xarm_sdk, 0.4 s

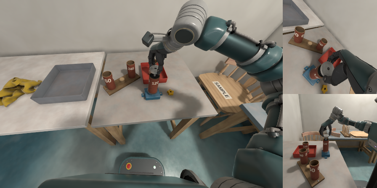R 500 -54 213, -1 0 -100, 92 39 -1, 47, tips 15 13 124, 24 74 126, 7 76 125, -10 42 56, -22 42 51. Base. Camera 128 -1 489, 61 2 -79, 3 -100 0
arm.set_servo_cartesian([499.8, -54.4, 212.6, -179.7, -0.1, 112.9])
arm.set_gripper_position(413)
arm.move_thumb(15.1, 13.4, 124.3)
arm.move_index(24.2, 74.4, 125.6)
arm.move_middle(6.7, 75.7, 125.0)
arm.move_ring(-10.0, 42.3, 56.1)
arm.move_little(-21.9, 41.6, 50.9)
base.move(0.0, 0.0, 0.0)

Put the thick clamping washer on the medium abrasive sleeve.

arm.set_servo_cartesian([499.9, -54.5, 207.3, -179.7, -0.1, 112.9])
arm.set_gripper_position(283)
arm.move_thumb(16.0, 32.3, 121.5)
arm.move_index(23.0, 63.3, 123.7)
arm.move_middle(6.4, 67.5, 123.1)
arm.move_ring(-10.5, 41.8, 56.7)
arm.move_little(-21.6, 41.6, 50.7)
